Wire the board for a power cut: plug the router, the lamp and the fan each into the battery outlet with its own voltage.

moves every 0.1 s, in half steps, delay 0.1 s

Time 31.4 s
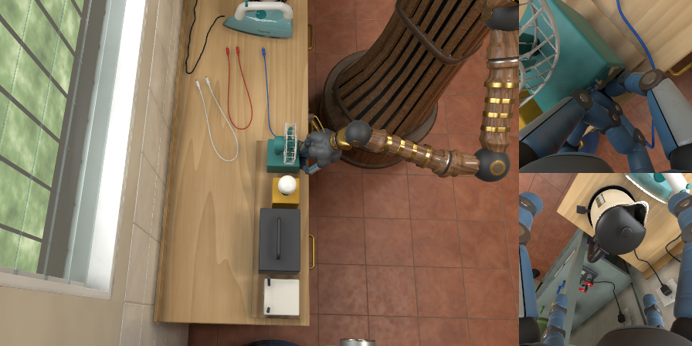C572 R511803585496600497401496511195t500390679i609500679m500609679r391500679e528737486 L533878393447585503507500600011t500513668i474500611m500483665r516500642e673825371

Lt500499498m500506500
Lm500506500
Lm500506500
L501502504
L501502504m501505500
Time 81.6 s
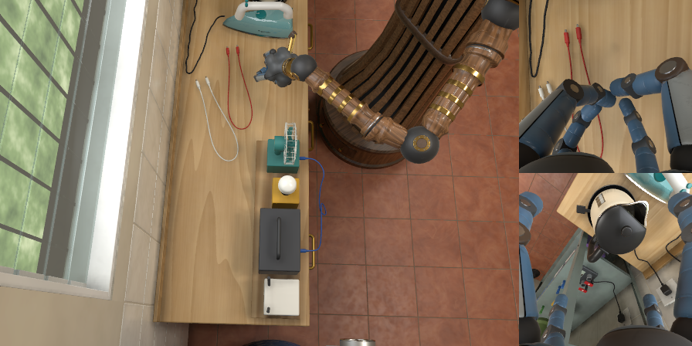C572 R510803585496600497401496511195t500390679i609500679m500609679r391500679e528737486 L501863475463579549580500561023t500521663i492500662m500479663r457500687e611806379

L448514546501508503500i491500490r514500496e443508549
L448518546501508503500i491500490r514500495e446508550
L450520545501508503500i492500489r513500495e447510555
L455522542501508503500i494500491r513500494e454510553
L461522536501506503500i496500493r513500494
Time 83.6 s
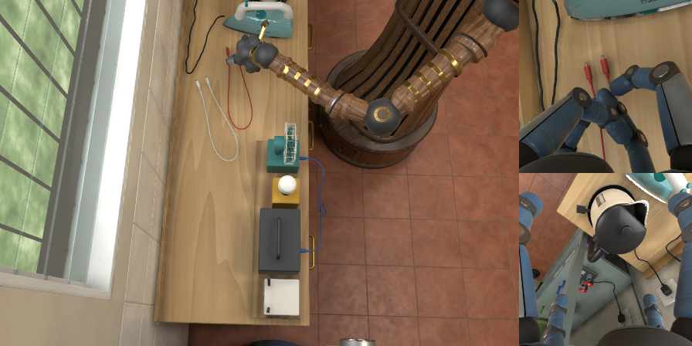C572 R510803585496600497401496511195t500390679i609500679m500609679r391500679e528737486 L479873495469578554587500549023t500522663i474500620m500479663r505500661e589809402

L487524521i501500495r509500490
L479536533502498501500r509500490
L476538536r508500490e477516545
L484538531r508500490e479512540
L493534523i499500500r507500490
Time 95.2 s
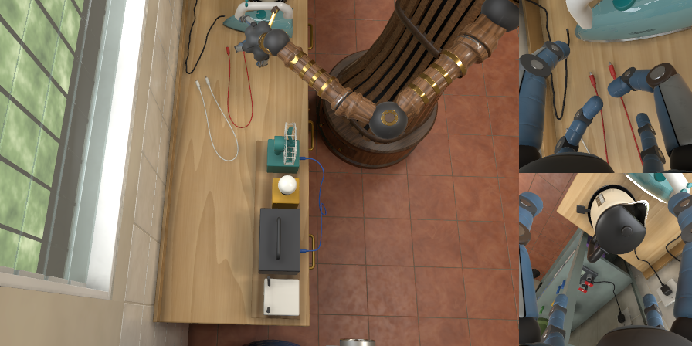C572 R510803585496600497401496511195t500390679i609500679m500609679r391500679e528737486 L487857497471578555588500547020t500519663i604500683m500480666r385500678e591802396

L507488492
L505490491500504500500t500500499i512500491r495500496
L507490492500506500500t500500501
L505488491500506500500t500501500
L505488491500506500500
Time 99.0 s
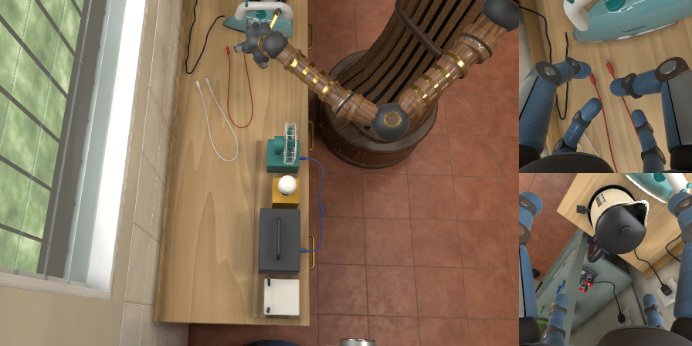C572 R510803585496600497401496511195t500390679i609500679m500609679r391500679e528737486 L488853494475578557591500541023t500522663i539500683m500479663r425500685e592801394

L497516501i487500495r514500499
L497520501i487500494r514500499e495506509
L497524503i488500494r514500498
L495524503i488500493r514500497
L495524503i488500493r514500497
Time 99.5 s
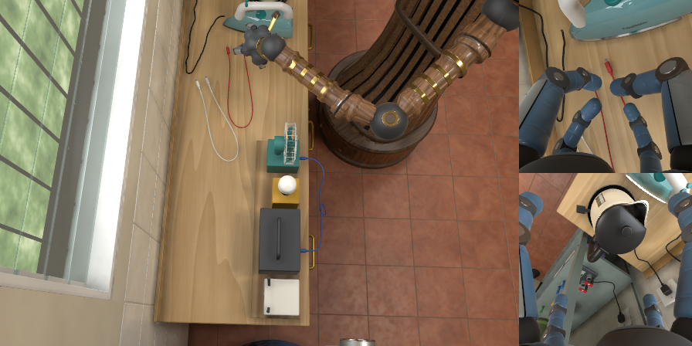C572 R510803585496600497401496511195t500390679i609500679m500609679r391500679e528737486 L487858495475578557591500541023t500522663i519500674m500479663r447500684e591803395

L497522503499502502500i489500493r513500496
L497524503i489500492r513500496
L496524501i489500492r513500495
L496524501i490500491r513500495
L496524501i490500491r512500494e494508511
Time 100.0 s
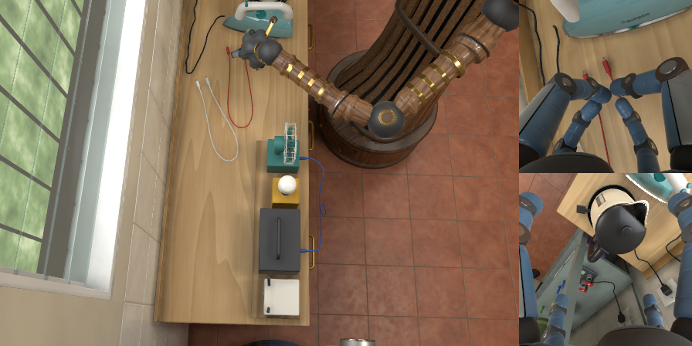C572 R510803585496600497401496511195t500390679i609500679m500609679r391500679e528737486 L485865495475578557592500540023t500522663i501500663m500479663r467500678e590807398

L497522503i491500491r512500494
L496520505i491500490r512500493
L498518506i492500490r511500493
L498512506i492500490r511500493
L499506502i493500490r511500492
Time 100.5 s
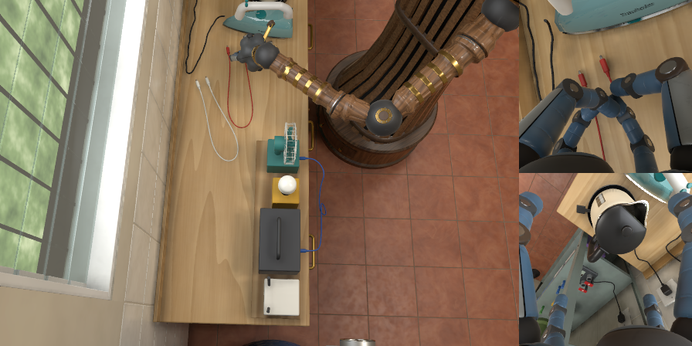C572 R510803585496600497401496511195t500390679i609500679m500609679r391500679e528737486 L483872496475578557592500540023t500522663i487500648m500479663r486500668e589809401

Li493500489r510500492
Li493500489r510500492
L504498501i494500489r510500491
Li494500489r510500491
L500504506i496500491r509500491
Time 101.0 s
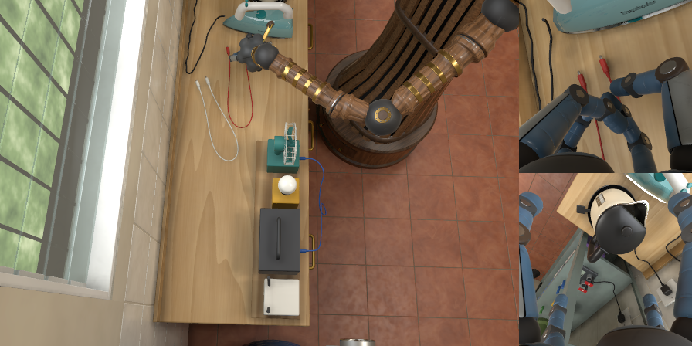C572 R510803585496600497401496511195t500390679i609500679m500609679r391500679e528737486 L483873497475578557592500540022t500521663i476500631m500479663r498500659e589810402

L495514515i498500493r509500491
L490524524500498500500i500500495r508500492
L490526526i501500496r508500492
L490526524i501500496r507500493
L490524526i501500496r507500493e483506528
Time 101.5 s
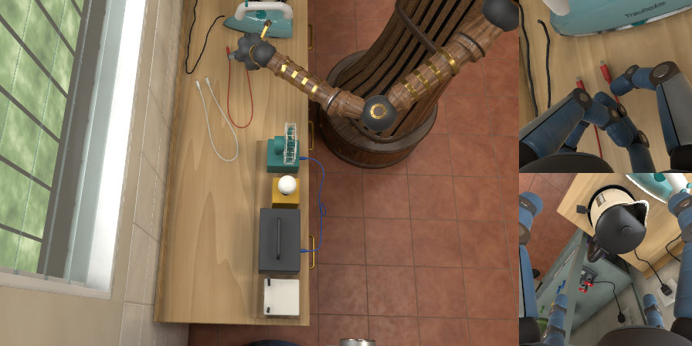C572 R510803585496600497401496511195t500390679i609500679m500609679r391500679e528737486 L481878501475578557591500540023t500522663i473500617m500479663r508500649e587812406

L491526522r507500493
L496528520r507500493
L500526515r507500492
L501522511r507500492
L503516505r507500492
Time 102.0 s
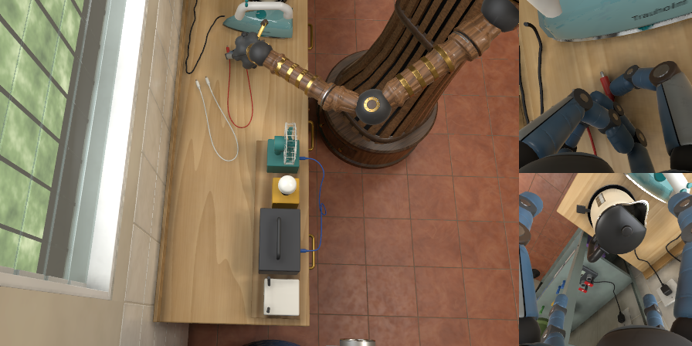C572 R510803585496600497401496511195t500390679i609500679m500609679r391500679e529737486 L478886507475578557591500540023t500522663i473500611m500479663r514500644e584815413

L503508503r507500492
L502502501r507500492
L502500501r507500491
hold
hold
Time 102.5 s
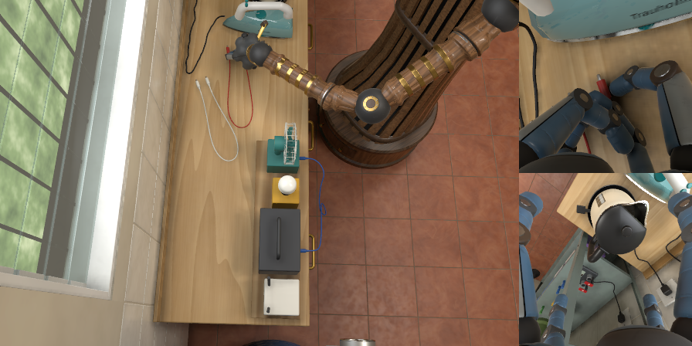C572 R510803585496600497401496511195t500390679i609500679m500609679r391500679e529737486 L478888508475578557591500541022t500521662i474500611m501479663r516500643e584816414

hold
hold
hold
L502498501
L502496501
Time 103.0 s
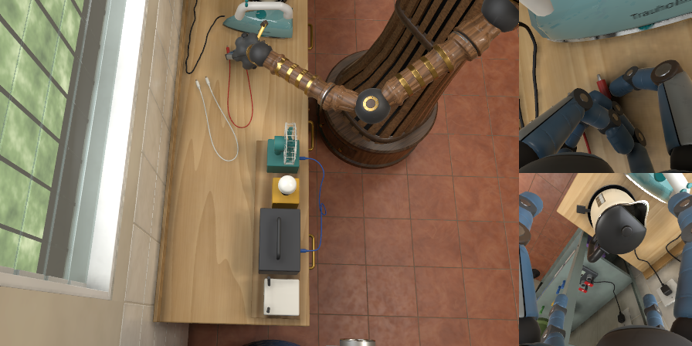C572 R510803585496600497401496511195t500390679i609500679m500609679r391500679e529737486 L478888508475578557591500541022t500521662i474500611m501479662r516500643e584816414

hold
hold
hold
L505496497501500498500
L505496497501500496500
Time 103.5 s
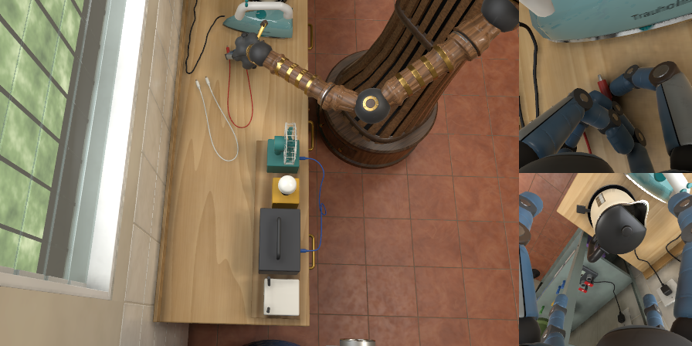C572 R510803585496600497401496511195t500390679i609500679m500609679r391500679e529737486 L478888508475578557591500541023t500522663i474500611m501479663r516500643e584816414

hold
L503498499
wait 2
Lt500493505m499506501
Lt500489500m499510493
Lt500483490m500510493
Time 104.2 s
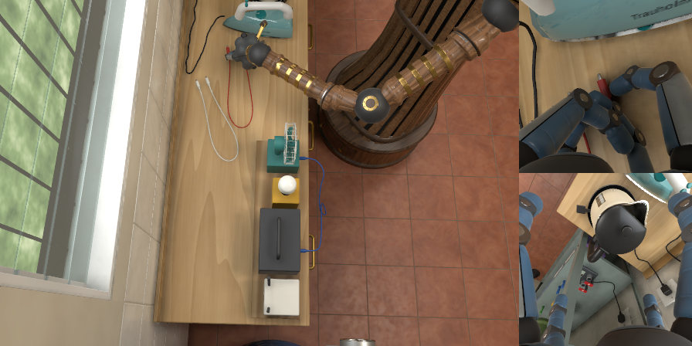C572 R510803585496600497401496511195t500390679i609500679m500609679r391500679e529737486 L478888508476578557591498541020t500520664i474500611m500480663r516500643e584816414

Lt500483489m500510492
Lt500483488m501509492
Lt500484488
Lt500484488m502512491
Lt500484488
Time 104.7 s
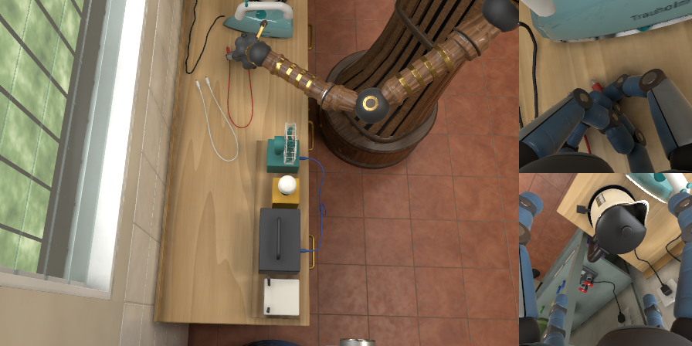C572 R510803585496600497401496511195t500390679i609500679m500609679r391500679e529737486 L478888508476578557591498541006t500507662i474500611m498482662r516500643e584816414

hold
Lt500484487
hold
hold
L500504500
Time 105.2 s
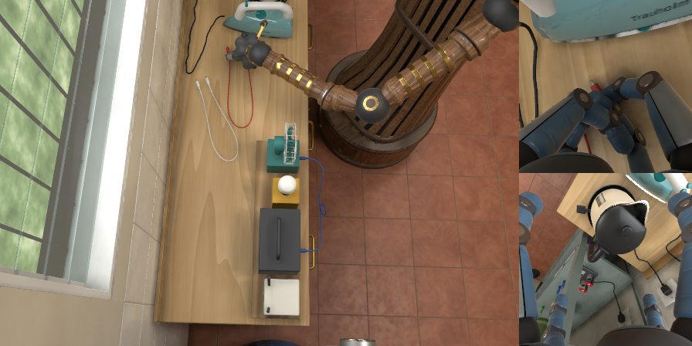C572 R510803585496600497401496511195t500390679i609500679m500609679r391500679e529737486 L478887508476578557591498541005t500504663i474500611m499479663r516500643e584816414

L500508500
L502510501497500497500
L502514501493500496500
L501512503498500499500
L501512503506500502500
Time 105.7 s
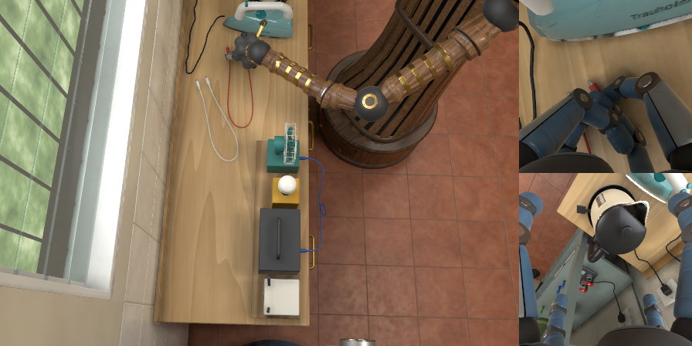C572 R511803585496600497401496511195t500390679i609500679m500609679r391500679e529737486 L478888508477580555591498541006t500504662i474500611m501478663r516500643e583815415

L500510500506500502500
hold
hold
L501510503
L501508503e498500506
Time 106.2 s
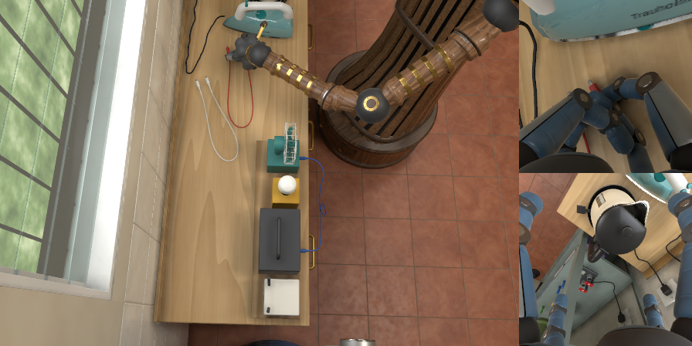C572 R511803585496600497401496511195t500390679i609500679m500609679r391500679e529737486 L478888508476578558591498541005t500503662i474500611m501478663r516500643e584817415

L502502501e497496503
L502494501e497496501
L502486501e500496500
L502478501e496492501
L504466499e495486494
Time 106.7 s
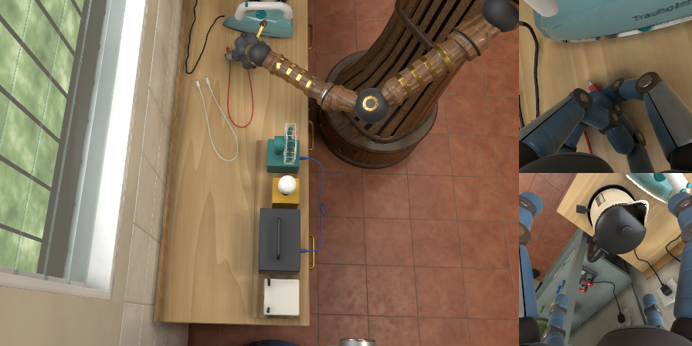C572 R510803585496600497401496511195t500390679i609500679m500609679r391500679e528737486 L478887508476578558591498541005t500503662i474500611m500478663r516500643e584816414

L504462499e496484492
L504474501502500501500e497490497
Le499498502
hold
L503498499
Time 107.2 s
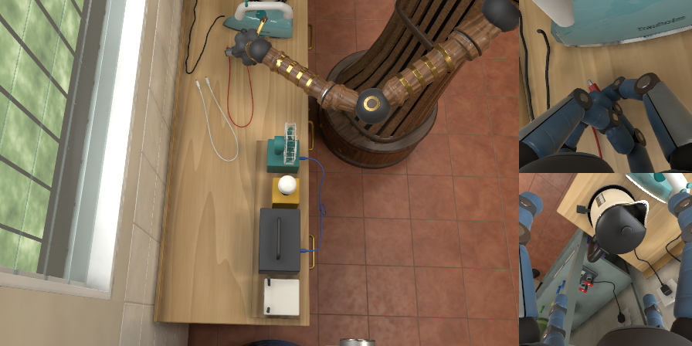C572 R510803585496600497401496511195t500390679i609500679m500609679r391500679e529737486 L478881508476578558591498541005t500503663i474500611m500478664r516500643e583813412

L505494497
L516478495
L529460488
L548448475500498500500
L563444465500494500500e539480435
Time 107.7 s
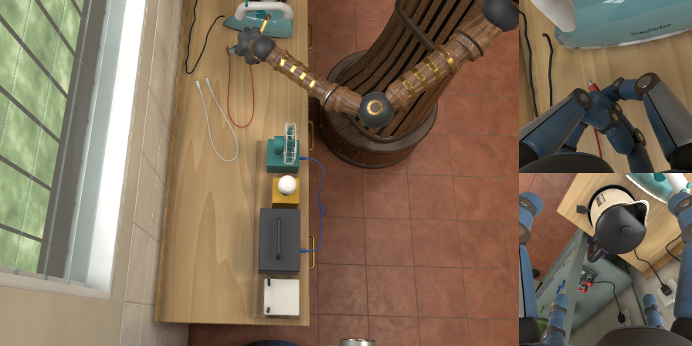C572 R510803585496600497401496511195t500390679i609500679m500609679r391500679e529737486 L482875506475578558591498541005t500502662i474500611m500478664r516500643e585811408

L575448456500490500500e551480426
L583456451498486499500
L586466446499484497500
L587474444499484497500e576496434
L587480444499484497500e581498437
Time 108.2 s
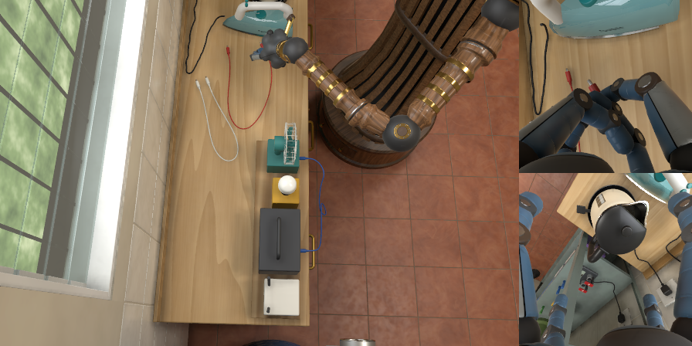C572 R510803585496600497401496511195t500390679i609500679m500609679r391500679e528737486 L503863493468578553585499553005t500502662i474500611m500478664r516500643e601808388

L588482442499482497500e586502441
L586486439499480497500e591504445
L585490437499480497500e593504452
L583490436499480497500e597504457
L580490433499480497500e600504462
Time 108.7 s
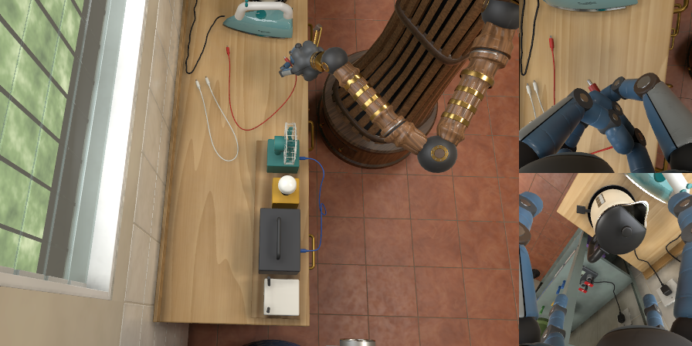C572 R510803585496600497401496511195t500390679i609500679m500609679r391500679e528737486 L526859476459579546574499568005t500502662i474500611m500477664r516500643e626808372

L577490428499478497500e603500467
L574492425499478497500e605498472
L567492421499478497500e606494477
L562492417499476497500e603490484
L555492412497476497500e602488488
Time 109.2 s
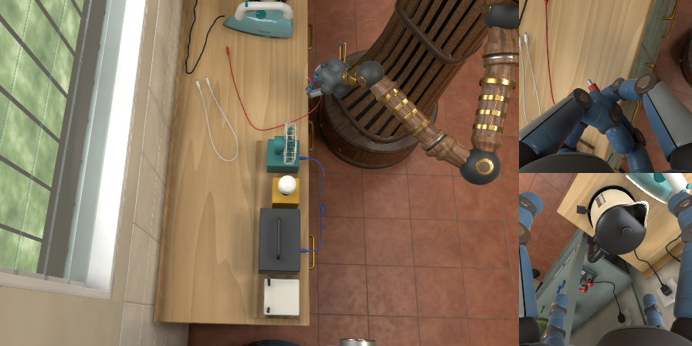C572 R511803585496600497401496511195t500390679i609500679m500609679r391500679e528737486 L545857455451579536558499582005t500502662i474500611m500477664r516500643e656809364

L548492408497478497500e597486493
L538494405499478497500e591482497
L531496403499478497500e582478499
L525498401499478497500e573480502
L519498399499478497500e563484505
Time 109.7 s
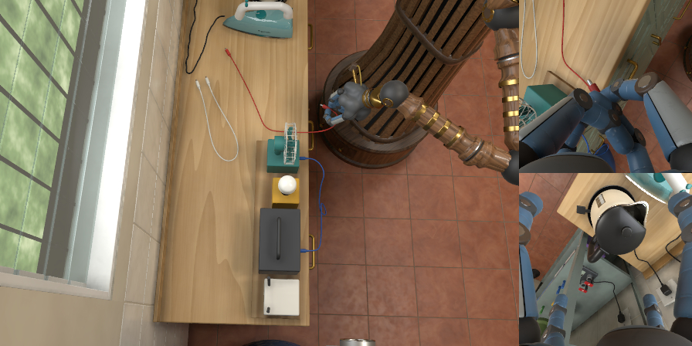C572 R511803585496600497401496511195t500390679i609500679m500609679r391500679e528737486 L557855429445580523539499592005t500502662i474500611m500477664r516500642e684805362

L515498400499478497500e553484506
L510498401498480499500e544484506
L507500399498482499500e534486505
L505502399499482497500e524488503
L500502399498482499500e518486502
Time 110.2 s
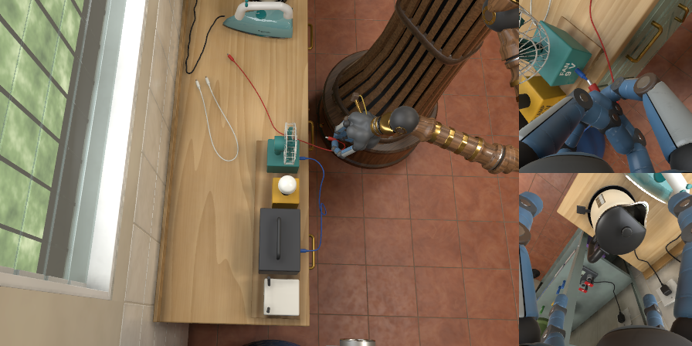C572 R511803585496600497401496511195t500390679i609500679m500609679r391500679e528737486 L560855400443581513521499598005t500502662i474500611m500477664r516500642e700801364

L498502401498484499500
L496504400498488499500
L495504402498492499500
L495504410e495486494
L493502422
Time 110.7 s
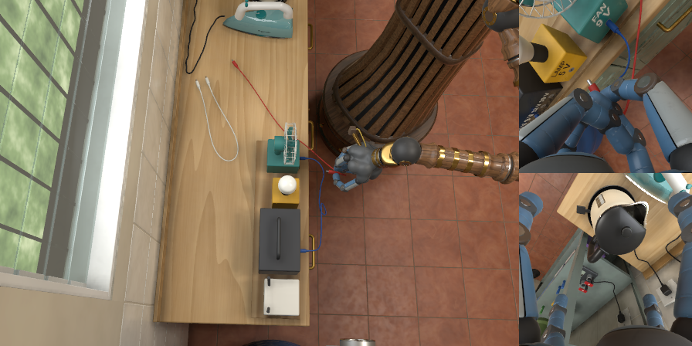C572 R511803585496600497401496511195t500390679i609500679m500609679r391500679e528737486 L559857372443582506510499599005t500502662i474500611m500477664r516500642e703798365

L495502437
L497502455
L499498477
hold
hold
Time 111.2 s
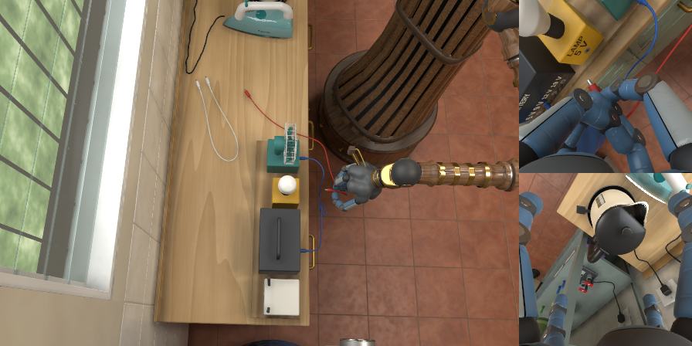C572 R511803585496600497401496511195t500390679i609500679m500609679r391500679e528737486 L558858358443582506510500600005t500502662i474500611m500477664r516500642e702796364

hold
hold
hold
L499500504
L498500506
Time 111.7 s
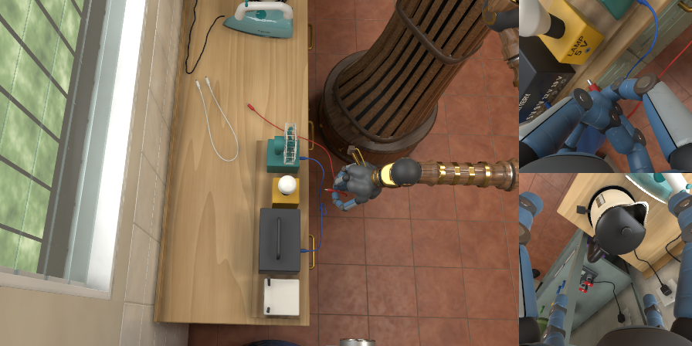C572 R511803585496600497401496511195t500390679i609500679m500609679r391500679e528737486 L558858358443582506510500600005t500502662i474500611m500477664r516500642e702796364

hold
hold
hold
hold
hold
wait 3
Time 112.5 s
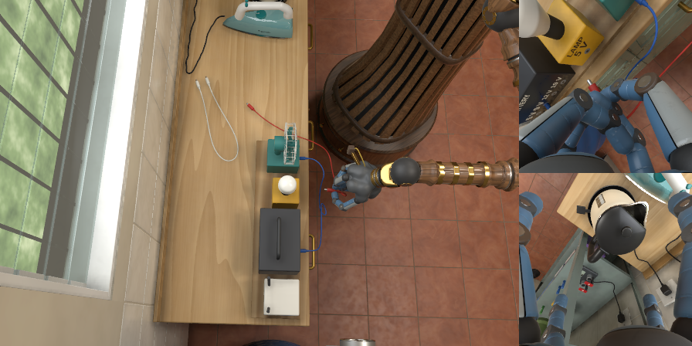C572 R511803585496600497401496511195t500390679i609500679m500609679r391500679e528737486 L558858359443582506510500600004t500501662i474500611m500477664r516500642e702796364

L500502487496498501500
L498508468492496499500
L496514453488494498500e487494494
L494516446485492500500e483498495
L492520439481490500500e482504496
L488524438477490499500e476510497
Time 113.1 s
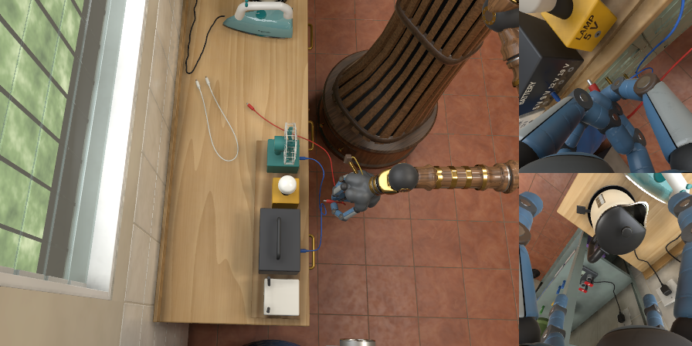C572 R511803585496600497401496511195t500390679i609500679m500609679r391500679e528737486 L557861348443582497506508600005t500502662i474500611m500477664r516500642e700796363

L484526438477490499500e470516497
L479530441477490499500e463520497
L473534445479490500500e459522497
L469536452484492499500e453524498
L467536464490494499500e452524499
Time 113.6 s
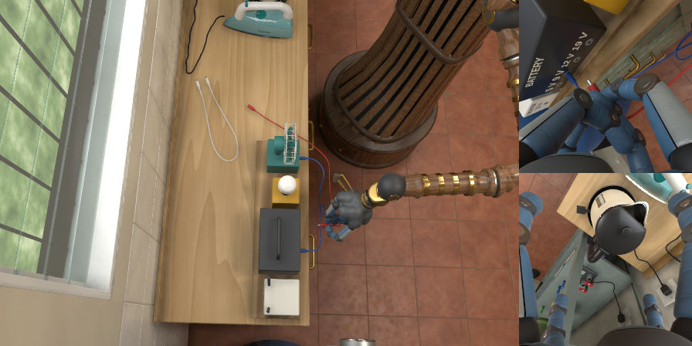C572 R511803585496600497401496511195t500390679i609500679m500609679r391500679e528737486 L552870330445580477497526596005t500502662i474500611m500477664r516500642e693799362

L467532479e454522500
L470524488e462516501
L477518495497500501500e466514500
L477512499e466512500
L477508501e466510500
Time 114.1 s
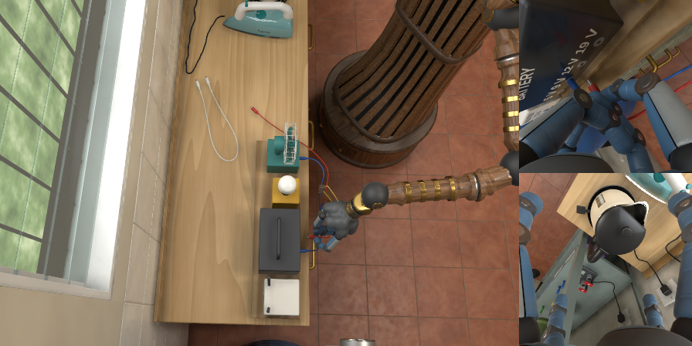C572 R511803585496600497401496511195t500390679i609500679m500609679r391500679e528737486 L543878323446580472496531595004t500501662i474500611m500477664r516500642e682804362

L484502503e477504499
hold
L501496503
hold
hold
